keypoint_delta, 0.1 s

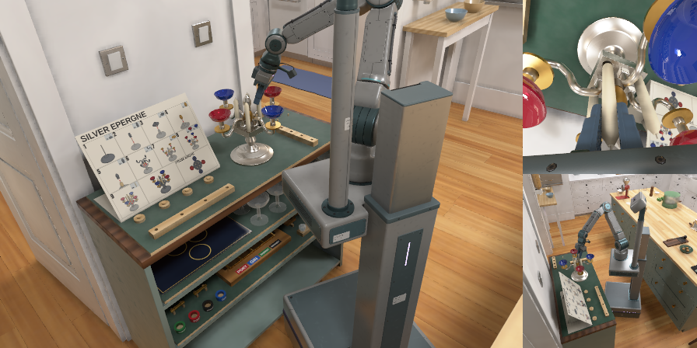R -53 596 1379, -34 93 9, -27 -1 -96, 16. Base. Camera 839, -4 55 83, 100 7 0

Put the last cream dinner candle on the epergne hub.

R500506500496500485504500515
